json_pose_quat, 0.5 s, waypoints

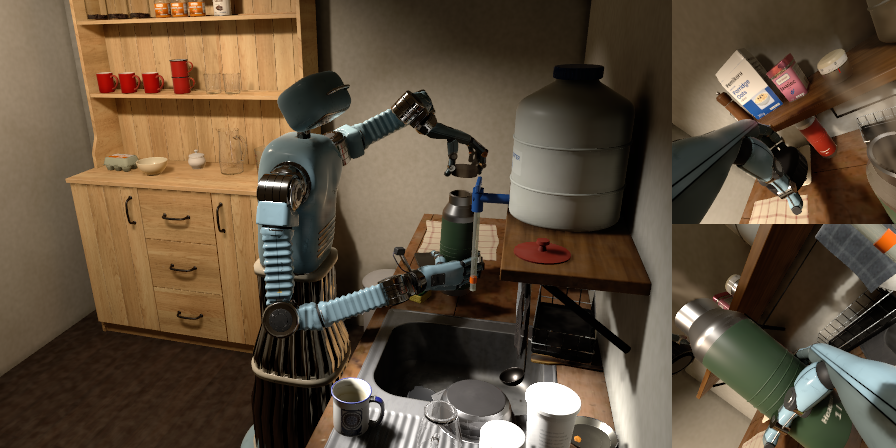R 466 27 146, -17 98 3, 99 17 1, 92, tips 15 34 128, 24 143 127, 6 143 128, -12 143 122, -28 150 106. L 466 157 354, 0 0 -100, -88 -47 0, 73, tips 17 -45 128, 25 -134 128, 7 -135 128, -11 -129 122, -28 -131 106. Camera 616 -1446 795, -30 89 -35, 95 30 -3
{"right": {"position": [0.466, 0.027, 0.146], "rotation": [0.547, -0.446, -0.535, -0.464], "gripper": 0.092, "thumb": [0.015, 0.034, 0.128], "index": [0.024, 0.143, 0.127], "middle": [0.006, 0.143, 0.128], "ring": [-0.012, 0.143, 0.122], "little": [-0.028, 0.150, 0.106]}, "left": {"position": [0.466, 0.157, 0.354], "rotation": [0.001, 0.857, -0.515, 0.000], "gripper": 0.073, "thumb": [0.017, -0.045, 0.128], "index": [0.025, -0.134, 0.128], "middle": [0.007, -0.135, 0.128], "ring": [-0.011, -0.129, 0.122], "little": [-0.028, -0.131, 0.106]}}

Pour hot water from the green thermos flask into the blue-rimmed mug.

{"right": {"position": [0.462, 0.016, 0.150], "rotation": [0.541, -0.448, -0.533, -0.471], "gripper": 0.077, "thumb": [0.016, 0.048, 0.130], "index": [0.024, 0.128, 0.129], "middle": [0.006, 0.134, 0.128], "ring": [-0.012, 0.139, 0.123], "little": [-0.028, 0.150, 0.107]}, "left": {"position": [0.465, 0.157, 0.355], "gripper": 0.058, "thumb": [0.017, -0.058, 0.129], "index": [0.024, -0.121, 0.128], "middle": [0.006, -0.126, 0.127]}}
